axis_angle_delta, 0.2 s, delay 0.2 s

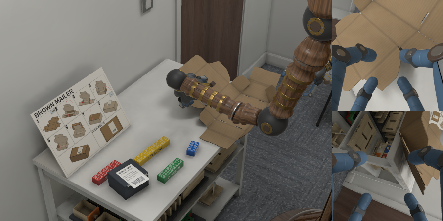R 528 -349 39, 42 78 -46, 77 -4 63, 100, tips 0 -60 179, 60 0 179, 0 60 179, -59 0 178. L 669 168 157, 24 -67 -70, -96 -6 -28, 60, tips 0 40 178, 39 0 179, 0 -40 179, -40 0 179. Base. Camera -609 1475 1445, 60 -53 -60, -67 -75 -1

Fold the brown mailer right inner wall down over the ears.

right position: 1.8 3.5 -1.5; rotation: -0.05 1.00 0.07 0.9; thumb: 0.0 0.1 0.0; index: -0.1 0.0 0.0; middle: 0.0 -0.1 0.0; ring: 0.0 0.0 0.0
left position: 1.7 2.3 -3.3; rotation: -0.71 0.60 0.37 17.5; gripper: 6.1; thumb: 0.0 0.0 0.0; index: 0.1 0.0 0.0; middle: 0.0 0.0 0.0; ring: 0.0 0.0 0.0
base: 0.0 0.0 0.0
